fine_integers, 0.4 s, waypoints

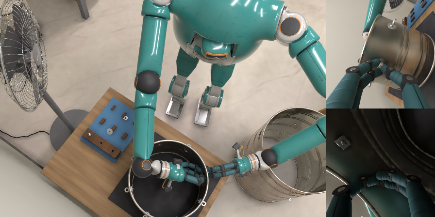R 602 100 130, -22 89 -40, -50 -46 -74, 1, tips 0 -11 130, 12 -1 127, -12 15 132. L 582 123 133, 50 -87 -1, -26 -14 -96, 0, tips 0 7 144, 12 -8 147, -12 -2 144. Base. Camera 821 -29 1253, -35 -7 -93, -30 95 4
60154,10035,12997,-19895,3965,5632,149,0,-1134,13026,1152,-60,12698,-1151,1509,13154,58193,12263,13347,-8494,19478,-20920,0,0,695,14430,1152,-782,14704,-1151,-170,14445,0,0,0

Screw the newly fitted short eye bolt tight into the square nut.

60118,10085,12997,-19898,3961,5625,0,0,-181,12376,1152,-73,12631,-1152,201,12439,58172,12239,13545,429,18296,-15461,0,0,-1060,13456,1152,1158,13629,-1151,873,13859,-2,-9,-4
